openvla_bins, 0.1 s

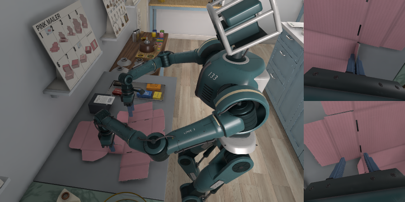R -118 63 1218, 11 87 48, -5 49 -87, 56. L -193 236 1033, 11 78 61, -4 62 -78, 2. Base. Camera 869, 0 -78 -62

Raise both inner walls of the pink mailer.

133 115 140 111 135 126 186 128 128 128 128 128 128 0 128 128 128
